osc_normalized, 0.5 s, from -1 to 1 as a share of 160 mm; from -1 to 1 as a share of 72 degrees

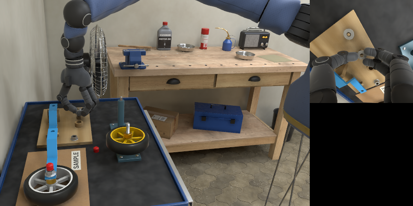R 871 -379 35, -2 1 -100, -79 61 2, 11, tips 0 -19 158, 15 15 160, -15 14 160. Camera 910 666 531, -27 -87 -40, -96 28 5

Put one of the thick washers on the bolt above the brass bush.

[-0.026, 0.046, 0.288, -0.006, -0.006, 0.000, 1.00, 0.000, 0.000, 0.000, 0.000, 0.000, 0.000, 0.000, 0.000, 0.000]
